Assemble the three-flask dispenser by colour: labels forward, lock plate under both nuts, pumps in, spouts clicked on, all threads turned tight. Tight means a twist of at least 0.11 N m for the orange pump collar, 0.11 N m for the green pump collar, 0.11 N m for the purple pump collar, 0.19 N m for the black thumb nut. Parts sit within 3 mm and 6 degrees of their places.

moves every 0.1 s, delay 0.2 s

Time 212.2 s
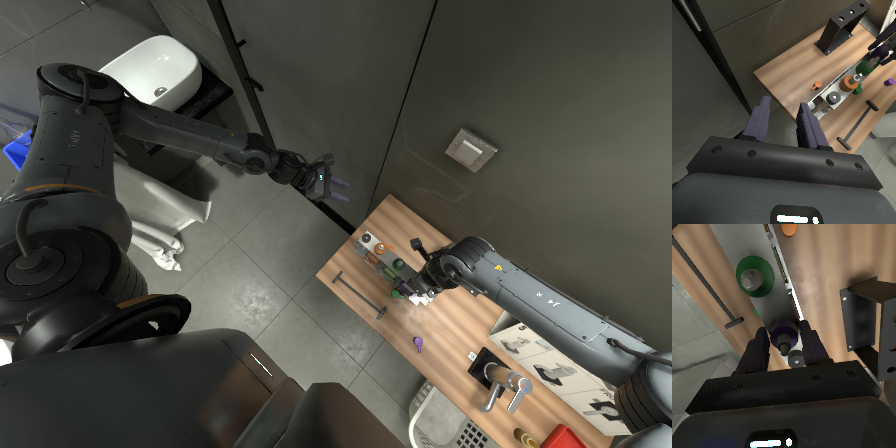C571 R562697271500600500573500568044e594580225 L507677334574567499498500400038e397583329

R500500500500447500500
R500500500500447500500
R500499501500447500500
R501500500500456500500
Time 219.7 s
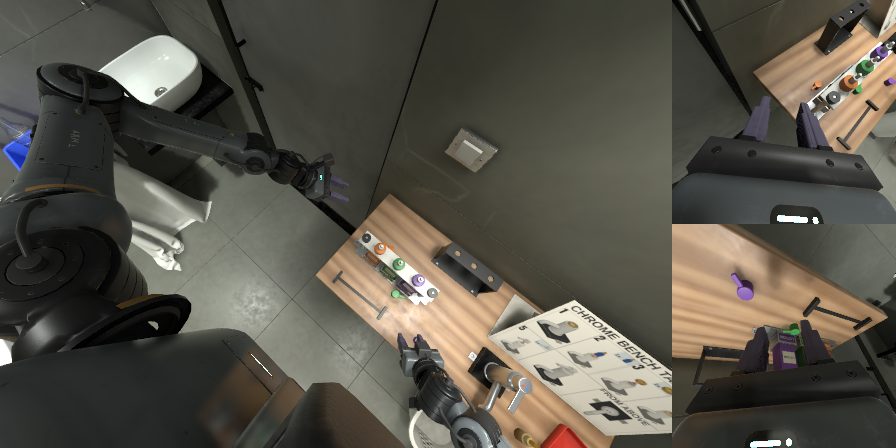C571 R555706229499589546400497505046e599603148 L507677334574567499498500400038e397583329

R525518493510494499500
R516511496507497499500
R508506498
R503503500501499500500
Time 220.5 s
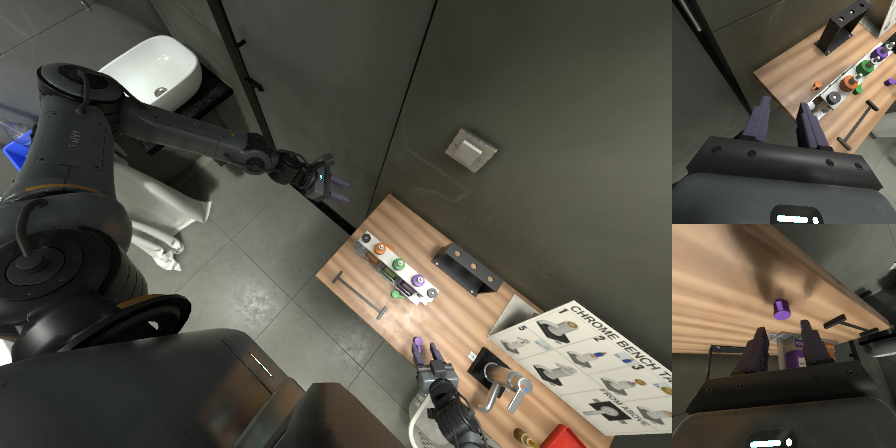C571 R567716223496579562400500494046e596602141 L507677334574567499498500400038e397583329

R501512505500502500500
R500518508
R500521509500501500500
R499518508
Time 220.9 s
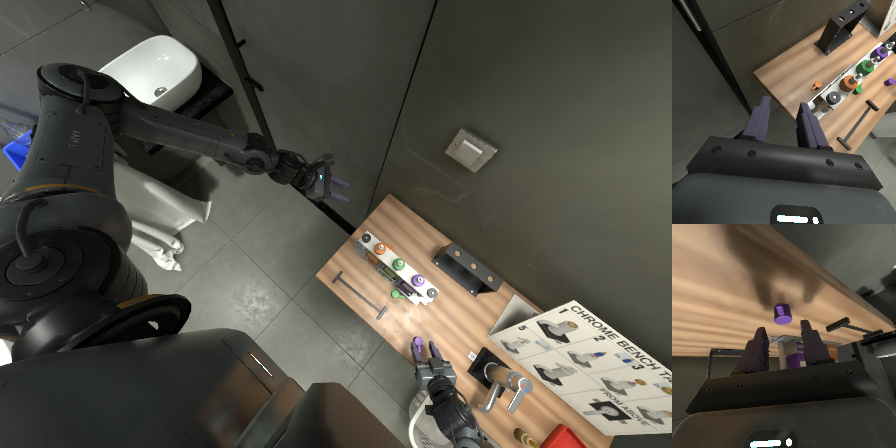C571 R567720225497579562400500496046e596605142 L507677334574567499498500400038e397583329

R499511505
R500505502
hold
hold
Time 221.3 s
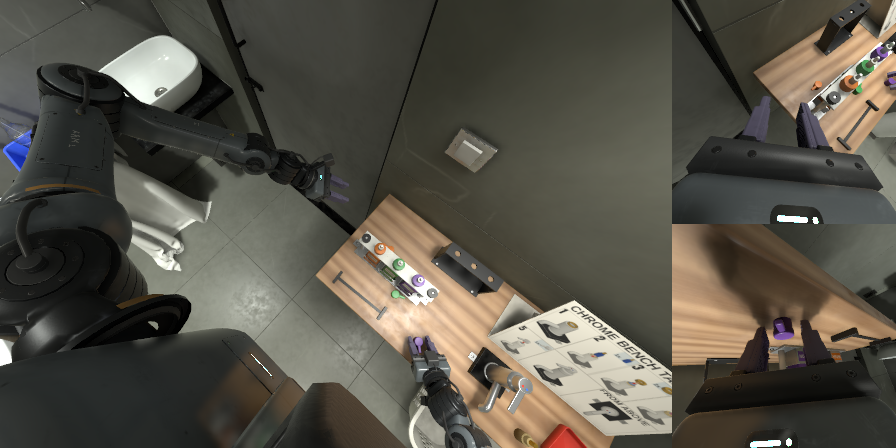C571 R567727228498579562400500496046e594611146 L507677334574567499498500400038e397583329

R501500499500500500467
hold
R500500500
hold
hold
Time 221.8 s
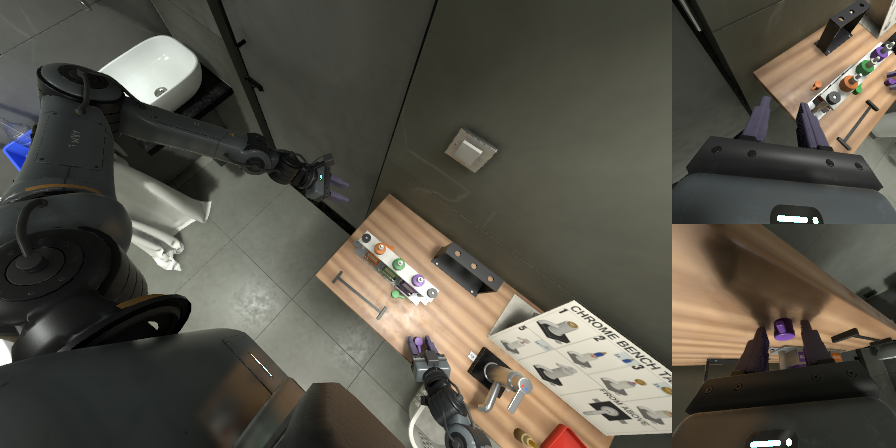C571 R567727227498579562400500496046e594611147 L507677334574567499498500400038e397583329

hold
hold
hold
hold
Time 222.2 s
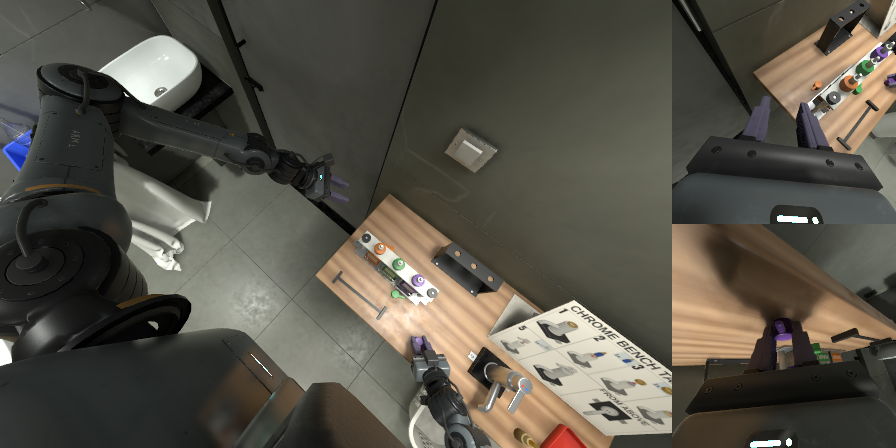C571 R567727228498579562400500496024e594611147 L507677334574567499498500400038e397583329

hold
R500494500500499500500
R500486501e506490498
R500476509500503500500
R499468519500508500500
R497464529500513500500
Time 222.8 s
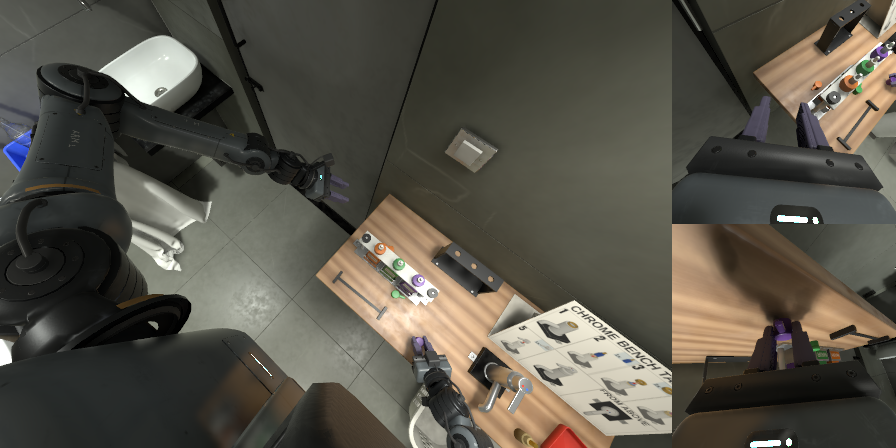C571 R567724228497579562400500495024e595609146 L507677334574567499498500400038e397583329

R497463535500517500500
R497462536500518500500
R497460534500518500500e503505516
R498458532500518500500e503506519
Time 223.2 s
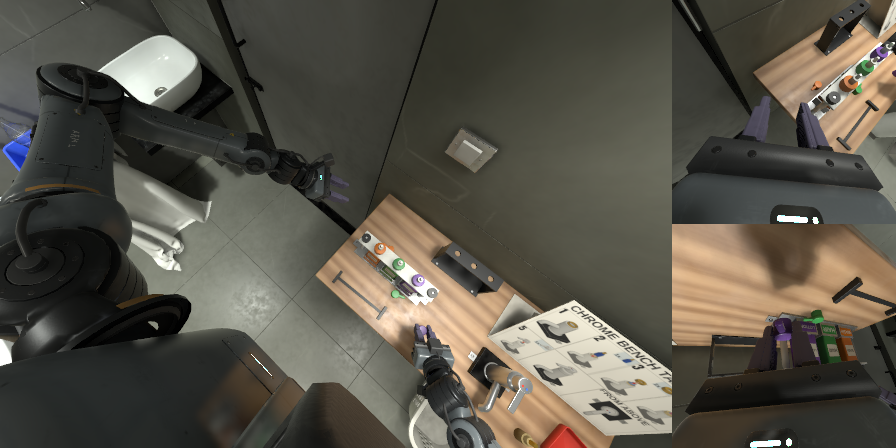C571 R566709239508579561401500514024e597607147 L507677334574567499498500400038e397583329

R499458531500518500500e501508521
R498458530500518500500
R497461531500518500500
R497475533500517499500
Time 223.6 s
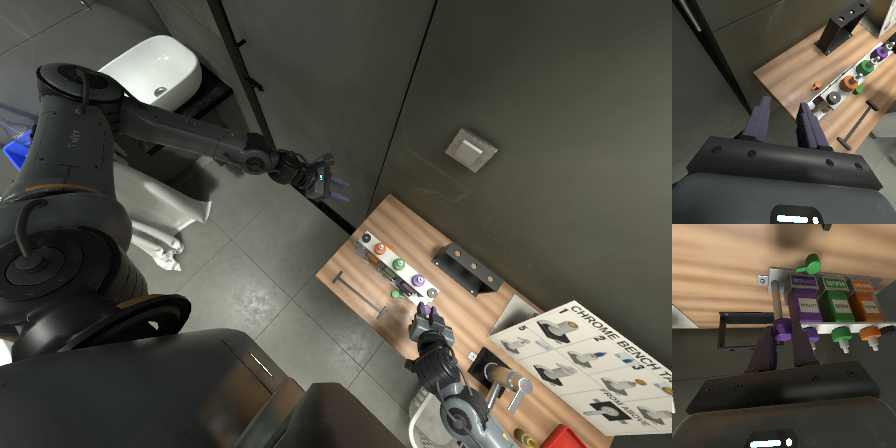C571 R565690253524579556408500540024e597609154 L507677334574567499498500400038e397583329

R498489534500515499500
R498499526500511500500
R499504516500506500500
R500503507500503500500
